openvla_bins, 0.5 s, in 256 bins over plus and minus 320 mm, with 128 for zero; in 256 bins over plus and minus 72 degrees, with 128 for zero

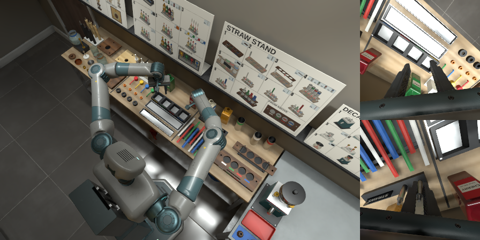R 151 -40 1614, 17 41 90, -34 -83 44, 15. L -123 -181 1523, 1 36 93, -100 8 -3, 50. Base. Camera 1488, -2 -46 -89

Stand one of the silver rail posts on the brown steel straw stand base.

137 145 106 128 126 128 1 128 128 128 128 128 128 100 128 128 128
